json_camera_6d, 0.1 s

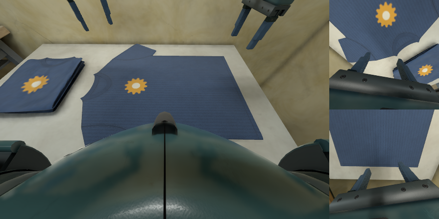R 259 -236 361, -4 54 84, -23 -82 52, 77. L -235 -304 384, 0 54 84, -78 52 -33, 75. Base. Head 0 57. Camera 1174, 0 -54 -84
{"right": {"position": [0.259, -0.236, 0.361], "rotation": [-0.972, 0.178, -0.157, -0.234, -0.823, 0.518], "gripper": 0.077}, "left": {"position": [-0.235, -0.304, 0.384], "rotation": [0.622, 0.656, -0.428, -0.783, 0.524, -0.335], "gripper": 0.075}, "base": [0.000, 0.000, 0.000], "head": [0.001, 1.000]}

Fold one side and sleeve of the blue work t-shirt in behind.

{"right": {"position": [0.267, -0.242, 0.374], "rotation": [-0.996, 0.042, -0.081, -0.079, -0.840, 0.537], "gripper": 0.075}, "left": {"position": [-0.243, -0.302, 0.396], "rotation": [0.682, 0.616, -0.395, -0.732, 0.571, -0.373], "gripper": 0.072}, "base": [0.000, 0.000, 0.000], "head": [0.001, 0.999]}
